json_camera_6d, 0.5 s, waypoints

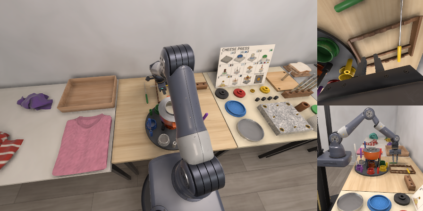R 41 -103 919, 23 49 84, -12 -84 53, 24. Base. Head -7 54. Camera 764, 0 -58 -81
{"arm": {"position": [0.041, -0.103, 0.919], "rotation": [-0.966, 0.219, 0.139, -0.115, -0.841, 0.528], "gripper": 0.024}, "base": [0.000, 0.000, 0.000], "head": [-0.120, 0.950]}

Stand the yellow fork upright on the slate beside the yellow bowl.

{"arm": {"position": [0.113, -0.191, 1.011], "rotation": [-0.976, 0.000, -0.217, -0.112, -0.858, 0.501], "gripper": 0.024}, "base": [0.000, 0.000, 0.000], "head": [-0.121, 0.949]}
